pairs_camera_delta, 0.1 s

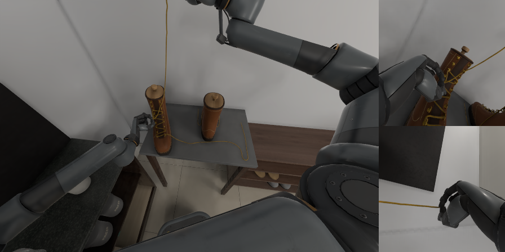R -65 -351 312, -86 -39 33, -46 29 -84, 0, tips 17 41 108, 24 50 109, 6 45 65, -13 42 58. L -185 -34 640, 72 -34 61, 63 69 -36, 0, tips 17 -40 108, 24 -51 110, 6 -45 65, -13 -42 58. Base. Camera 629, 0 -65 -76

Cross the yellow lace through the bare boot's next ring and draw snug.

R: position x=+0 y=-1 z=-1 thumb thumb_x=+2 thumb_y=+3 thumb_z=-2 index index_x=+0 index_y=-4 index_z=-3 middle middle_x=+0 middle_y=+0 middle_z=+0 ring ring_x=+0 ring_y=-1 ring_z=+1 | L: position x=+0 y=+0 z=+0 thumb thumb_x=+1 thumb_y=-5 thumb_z=-2 index index_x=+0 index_y=+5 index_z=-4 middle middle_x=+0 middle_y=+0 middle_z=+1 ring ring_x=+0 ring_y=+1 ring_z=+1 | base forward=+0 left=+0 turn_left=+0.0
